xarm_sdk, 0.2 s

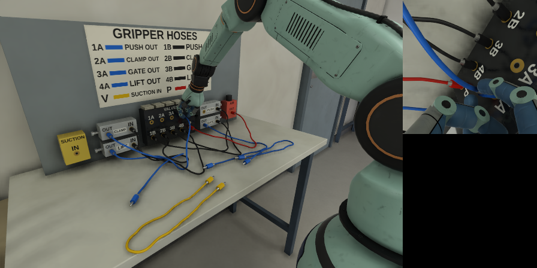R 705 -134 130, 45 1 -89, 89 1 45, 26, tips 0 28 100, 12 13 147, -14 10 147. Base. Camera -42 385 413, 72 -58 -37, -63 -78 -1
arm.set_servo_cartesian([704.8, -133.9, 130.3, 153.0, -0.2, 90.7])
arm.set_gripper_position(153)
arm.move_thumb(0.0, 28.0, 99.6)
arm.move_index(11.6, 12.6, 147.0)
arm.move_middle(-14.2, 9.9, 147.4)
base.move(0.0, 0.0, 0.0)

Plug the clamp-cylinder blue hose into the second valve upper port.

arm.set_servo_cartesian([705.1, -133.7, 130.5, 153.0, -0.2, 90.7])
arm.set_gripper_position(193)
arm.move_thumb(0.0, 27.9, 100.0)
arm.move_index(18.6, 12.6, 147.0)
arm.move_middle(-18.2, 11.9, 147.4)
base.move(0.1, 0.0, 0.0)
